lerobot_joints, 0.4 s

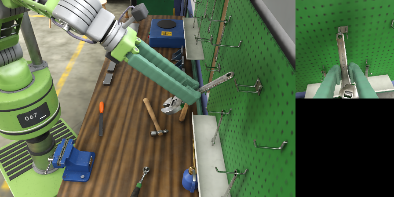R joints -5 39 47 37 56 -51, 918 235 686, 55 55 -62, 71 -70 1, 20. Torso joints 185. Camera 1223 -175 1093, -57 50 -66, 66 75 0
{"j1.pos": -4.9, "j2.pos": 39.1, "j3.pos": 46.9, "j4.pos": 37.3, "j5.pos": 56.3, "j6.pos": -51.0, "grip.pos": 15, "t1.pos": 185.2}

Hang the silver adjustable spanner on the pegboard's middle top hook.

{"j1.pos": -5.6, "j2.pos": 40.8, "j3.pos": 45.0, "j4.pos": 37.1, "j5.pos": 55.8, "j6.pos": -50.5, "grip.pos": 0, "t1.pos": 185.2}
